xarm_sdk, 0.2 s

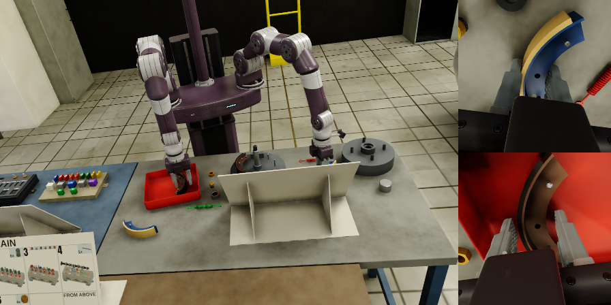R 290 -203 885, 0 0 -100, -8 -100 0, 48. L 437 344 883, 0 0 -100, -100 4 0, 31. Base. Camera 1500 -162 1773, -83 12 -55, 23 96 -15
right.set_servo_cartesian([290.2, -202.9, 884.9, 179.8, -0.2, -4.4])
right.set_gripper_position(434)
left.set_servo_cartesian([436.9, 343.8, 883.3, 179.9, -0.1, -92.1])
left.set_gripper_position(280)
base.move(0.0, 0.0, 0.0)

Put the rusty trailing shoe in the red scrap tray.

right.set_servo_cartesian([292.6, -197.0, 914.6, 180.0, -0.3, -4.7])
left.set_servo_cartesian([438.1, 345.1, 908.2, 179.9, -0.1, -86.0])
left.set_gripper_position(189)
base.move(0.1, -0.1, 0.0)
